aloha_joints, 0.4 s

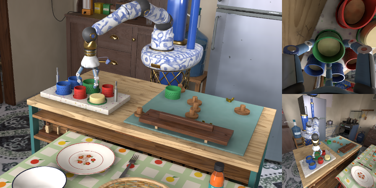R joints -2 65 -34 62 35 64 -33, 641 -144 72, -2 1 -100, 100 2 -2, 77, tips 0 -48 146, 40 24 146, -39 22 146. Torso joints 567. Base. Camera 2034 784 698, -84 -39 -38, -44 90 6
[-0.040, 1.129, -0.594, 1.075, 0.603, 1.121, -0.569, 0.54, 0.000, -0.048, 0.146, 0.040, 0.024, 0.146, -0.039, 0.022, 0.146, 0.567, 0.000, 0.000, 0.000]

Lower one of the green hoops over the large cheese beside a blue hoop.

[-0.033, 1.150, -0.587, 1.063, 0.606, 1.114, -0.567, 0.44, 0.000, -0.029, 0.143, 0.017, 0.009, 0.140, -0.017, 0.010, 0.141, 0.566, 0.000, 0.000, 0.000]
